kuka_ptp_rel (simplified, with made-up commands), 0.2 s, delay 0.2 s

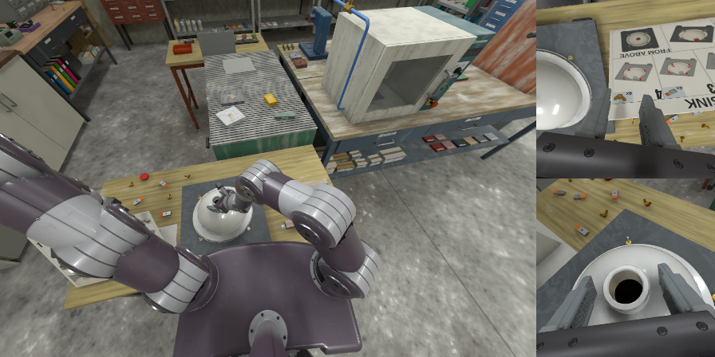R joints -45 40 53 72 164 36 5, 410 214 185, 42 65 -64, 84 -54 0, 81. L joints 55 33 -7 123 0 30 -62, 266 485 325, 0 1 -100, 12 99 1, 39. Torso joints 919. Base. Head -4 56. Camera 13 -2 946, 55 -4 -83, -7 -100 0

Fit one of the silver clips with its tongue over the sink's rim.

R: PTP_REL {A1 0.15, A2 -2.27, A3 -0.54, A4 1.60, A5 -1.21, A6 -1.39, A7 1.44}
